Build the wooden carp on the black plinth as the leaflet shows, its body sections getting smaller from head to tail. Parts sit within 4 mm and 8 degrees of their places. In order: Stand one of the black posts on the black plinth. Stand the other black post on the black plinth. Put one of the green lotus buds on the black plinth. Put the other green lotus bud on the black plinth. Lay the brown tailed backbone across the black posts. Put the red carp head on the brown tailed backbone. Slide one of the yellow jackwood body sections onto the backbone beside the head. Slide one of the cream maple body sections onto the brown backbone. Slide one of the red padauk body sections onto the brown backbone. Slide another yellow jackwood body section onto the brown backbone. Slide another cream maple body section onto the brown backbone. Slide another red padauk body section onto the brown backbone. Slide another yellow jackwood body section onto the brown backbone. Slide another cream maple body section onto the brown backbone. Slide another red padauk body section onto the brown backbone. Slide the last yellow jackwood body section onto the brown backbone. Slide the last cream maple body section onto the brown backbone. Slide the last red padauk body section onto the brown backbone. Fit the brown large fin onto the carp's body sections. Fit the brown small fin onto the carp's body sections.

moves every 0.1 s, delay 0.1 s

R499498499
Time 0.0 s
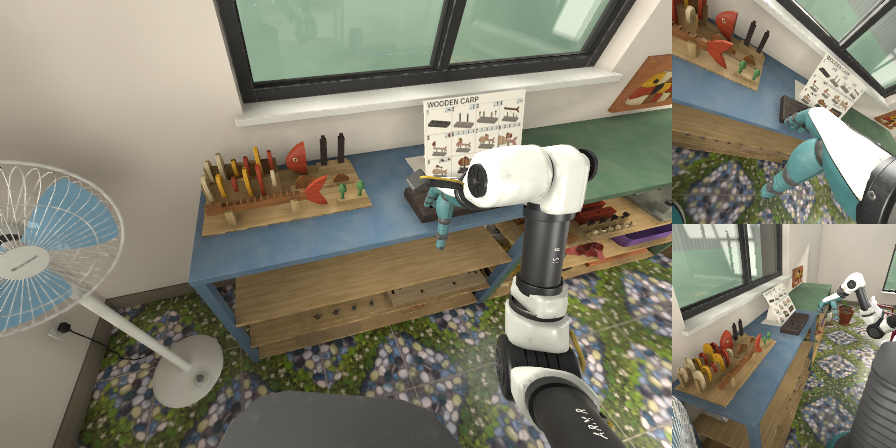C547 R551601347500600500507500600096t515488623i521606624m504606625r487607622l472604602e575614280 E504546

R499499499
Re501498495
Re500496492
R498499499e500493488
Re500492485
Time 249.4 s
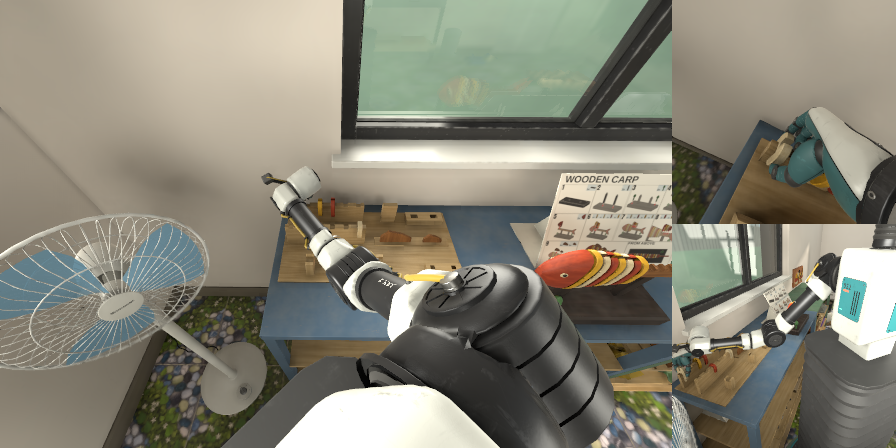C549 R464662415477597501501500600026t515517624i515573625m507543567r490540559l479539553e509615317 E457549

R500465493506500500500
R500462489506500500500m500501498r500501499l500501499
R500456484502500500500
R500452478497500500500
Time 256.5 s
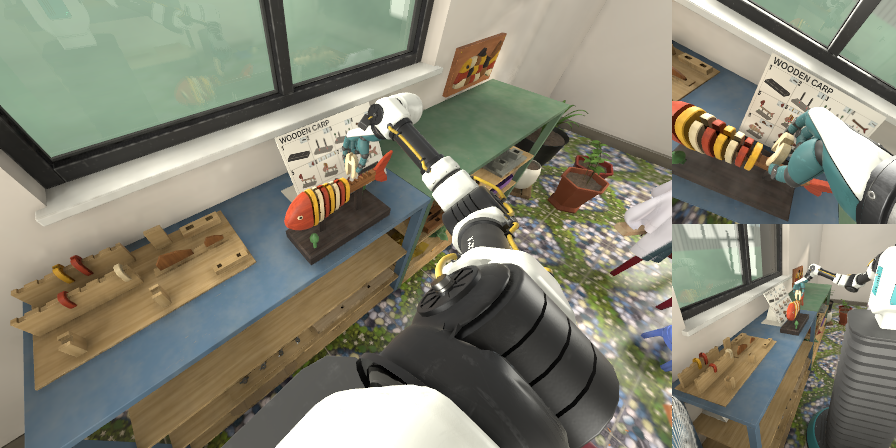C549 R511624418482597486438500578027t516517624i515573626m507545562r490543556l478542551e563590331 E457549

R497504495
R499499498501500500500
hold
R500498499
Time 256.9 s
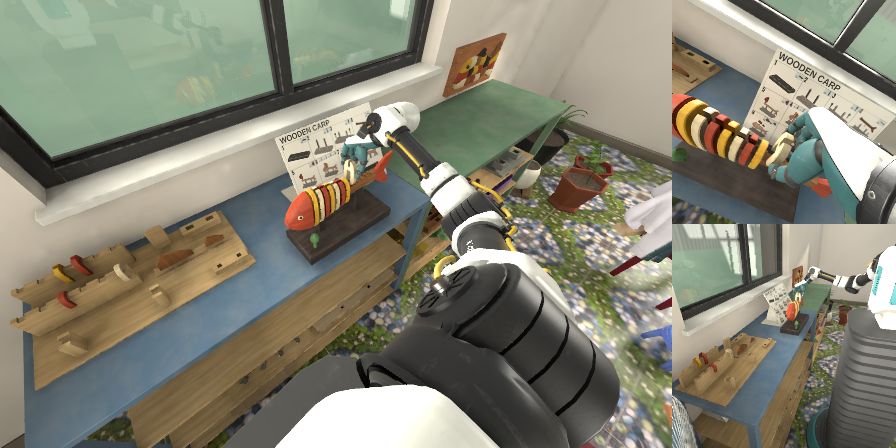C549 R510627416482597486437500578027t516517624i515573626m507545562r490543556l478542551e563592330 E457549

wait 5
R500498498
hold
hold
R499498498
hold
R499499498
R500500498
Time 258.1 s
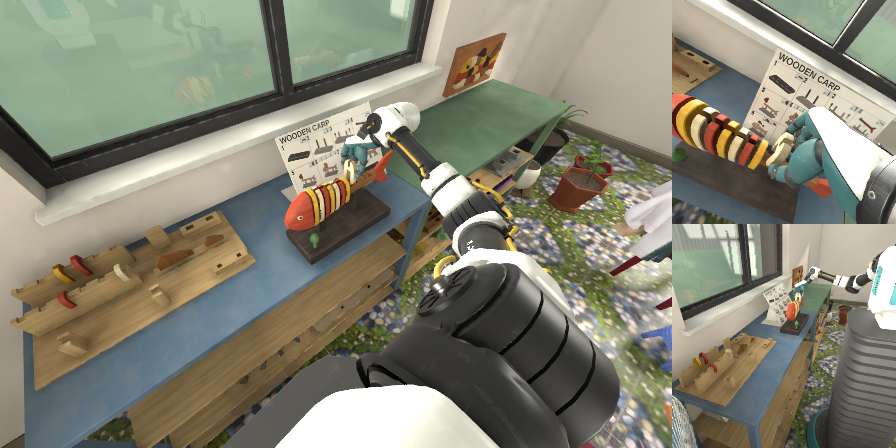C549 R510627416482597487437499578027t516517624i515573626m507545562r490543556l478542551e563592330 E457549

R500504499500500499500
R500509499500500498500
R499514498502500496500
R498517497506500493500
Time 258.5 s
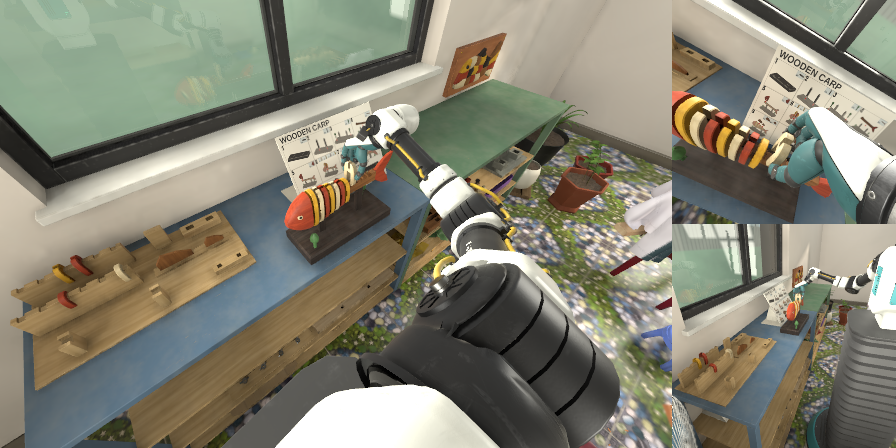C549 R510629417483598487437500578027t516517624i515573626m507545562r490543556l478542551e562593330 E457549

R497517496508500490500
R497515496508500490500
R497511497506500493500
R499506498504500496500
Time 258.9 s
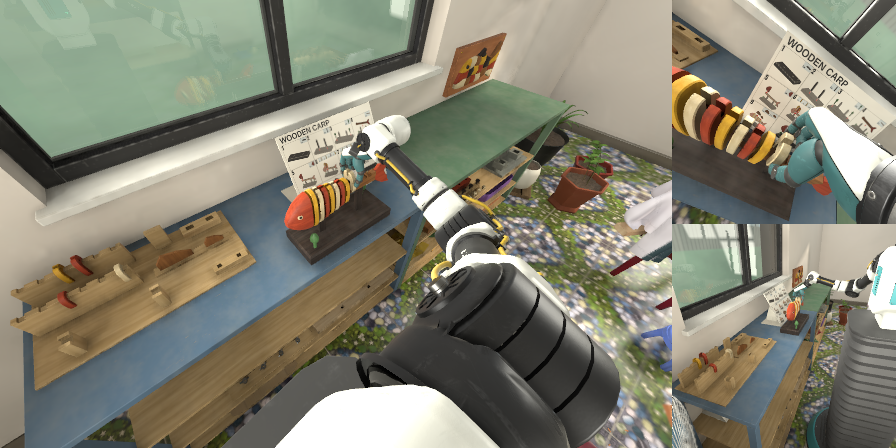C549 R510636416494600495437500578027t516517624i515573626m507545562r490543556l478542551e561598327 E457549

R500501499502500498500t500512498
R500499499
hold
hold
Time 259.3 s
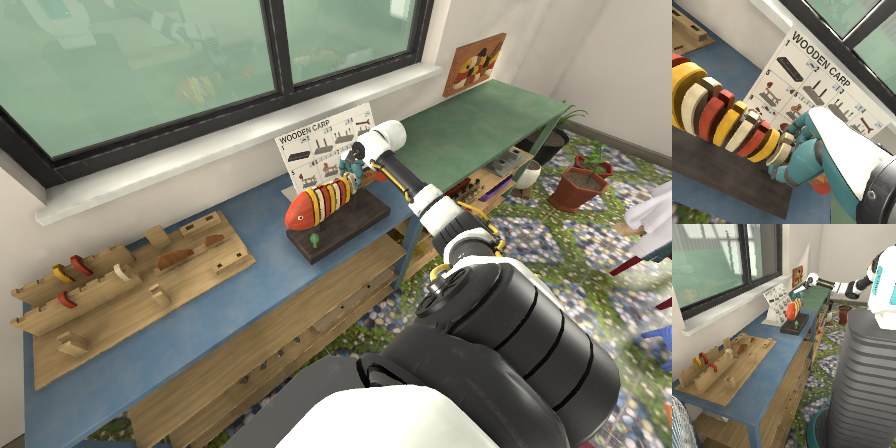C549 R510638416497600498437500578027t515517624i515573626m507545562r490543556l478542551e560600326 E457549

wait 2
R500500498
R500503499
R500504499
R499504499
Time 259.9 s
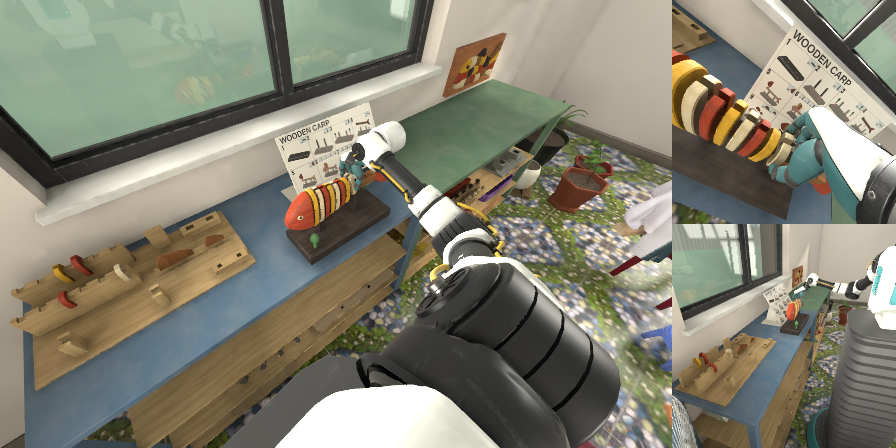C549 R510639416498600498437500578027t515517624i515573626m507545562r490543556l478542551e560601326 E457549

R498501498
R498500497
R497498496
R497499496
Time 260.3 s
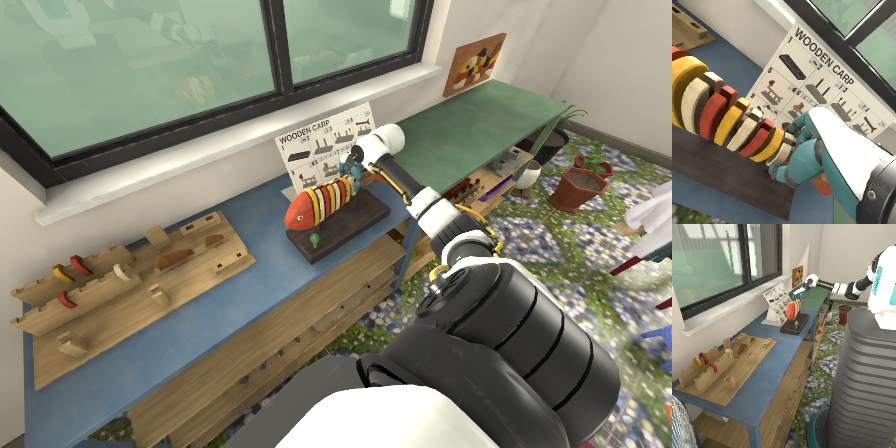C549 R510640416498600498437500578027t515517624i515573626m507545562r490543556l478542551e559601326 E457549

R498500497498500503500
R499502499496500506500
R501503500493500509500
R502503500492500510500
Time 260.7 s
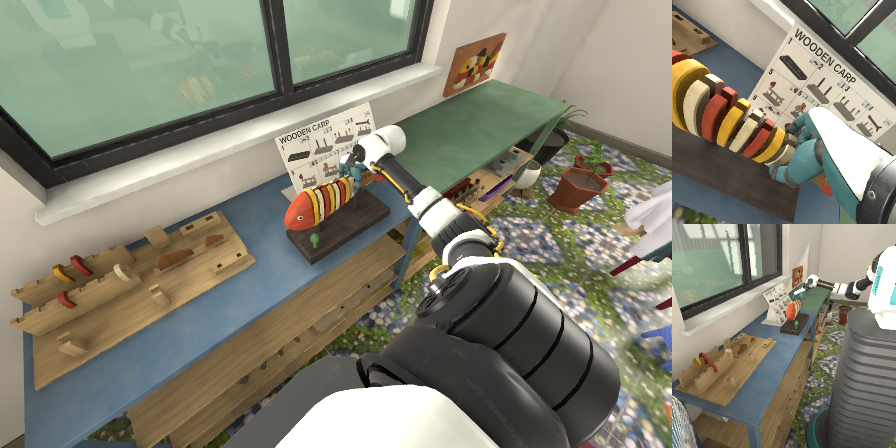C549 R509641416493600495437500578027t515517624i515573626m507545562r490543556l478542551e559601326 E457549

R502502500494500508500
hold
R499498499499500501500
hold
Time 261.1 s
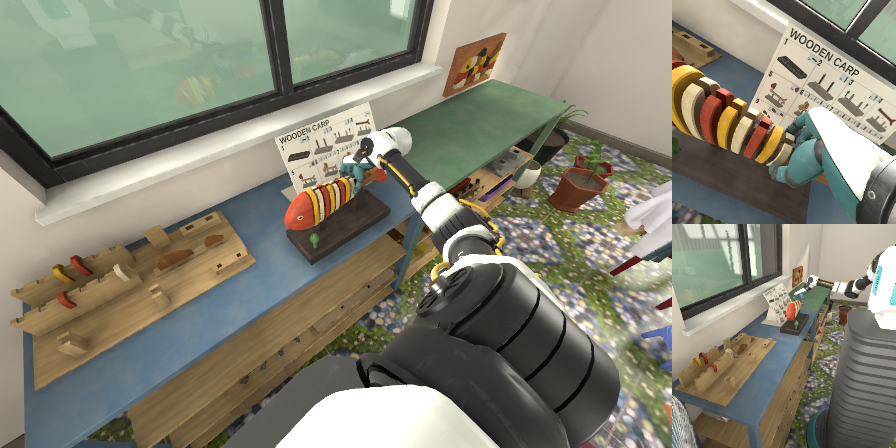C549 R509643416484598488437499578027t515516624i515573626m507545562r490543556l478542551e559599327 E457549

hold
hold
Rt501509499i501491498
R500497498t500503500i500497500
R500496498t500499500i500501500
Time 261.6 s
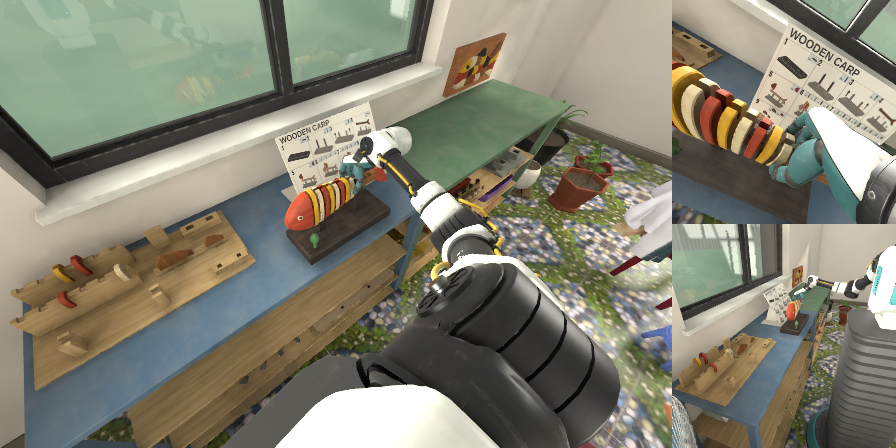C549 R509642416484598487437500578028t515516624i515573625m507545562r490543556l478542551e559599328 E457549

R500494498t500497500i500503500
R500485498t500495500i500505500
R500474499t500486500i500517500m500499505r500498503l500498504
R499463499t500490500i500514500m500498507r500499503l500499503
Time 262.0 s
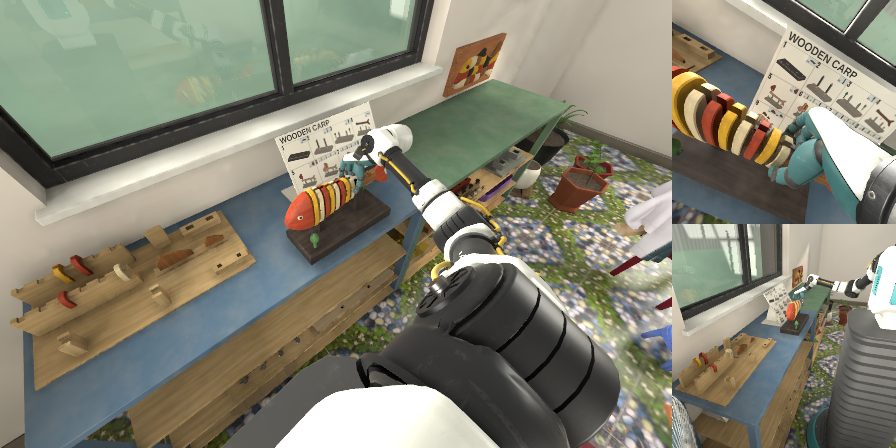C549 R509639415484598487437500578034t515512624i515578626m507545563r490543556l478542551e560598328 E457549

R496458498501502500500t500495500m500499508r500498506l501498506
R484459495502505501500i500501500m500500506l501500503
R471465493503509502500m500500504r500500502l500500503
R466478492503510502500m500500503r500500502l500500502
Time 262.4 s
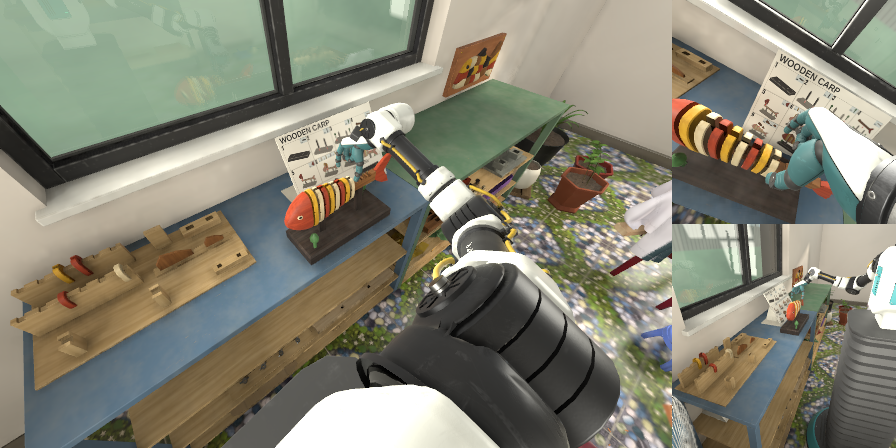C549 R506625415483598490441498580047t515504624i515590626m507544572r490541562l478540556e563593329 E457549

R470489493503508502500r500500502
R482496496502505501500
Rr500500502l501500501
hold
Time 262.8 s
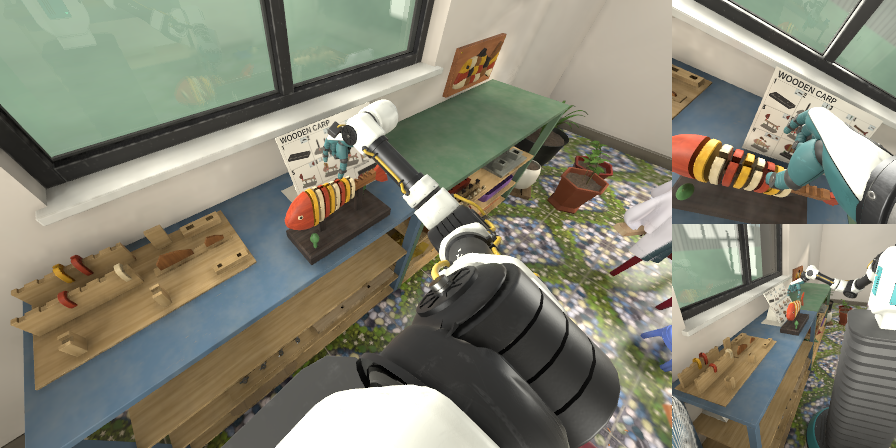C549 R497621413480598495449494586047t515504624i515589626m507543574r490541564l478540558e558599329 E457549

R500499498
Rl500499501
B502502503
B507507513
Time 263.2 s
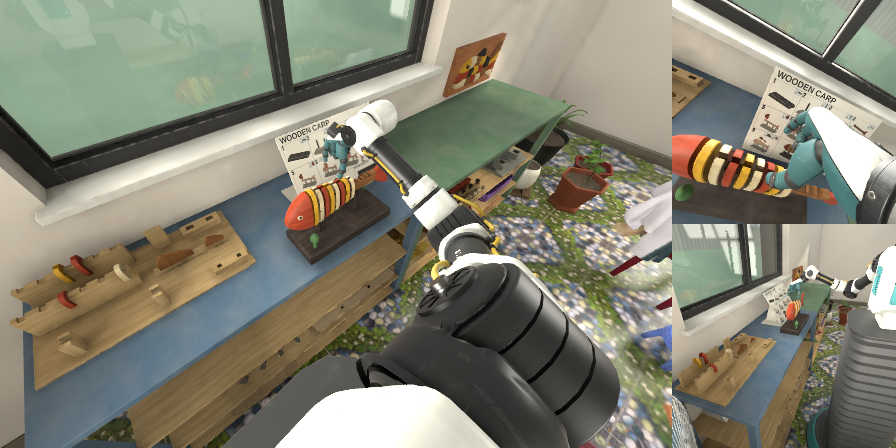C549 R496621413480598495449494586047t515504624i515589626m507543574r490541566l479539559e558599328 E457549

B515514527
B522522541
B529530554
B534535564
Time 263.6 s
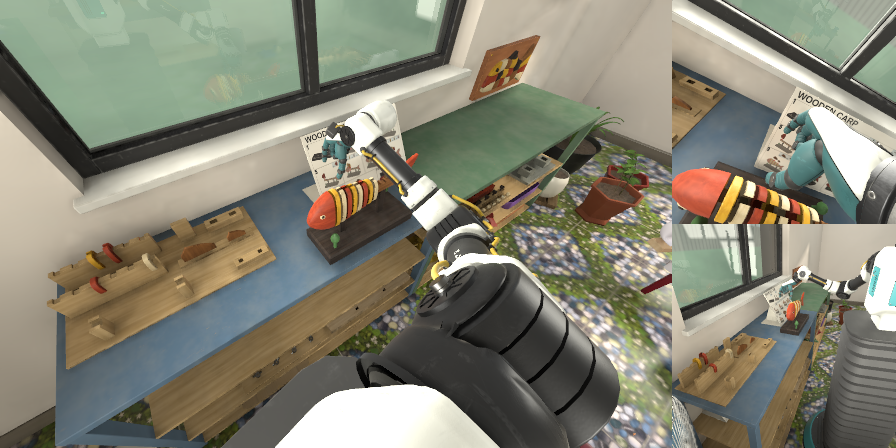C549 R495621413480598495449494586047t514504624i515589626m507543574r490541566l479539560e559599327 E457549

B538539571
B540542576
B539542576
B538541574
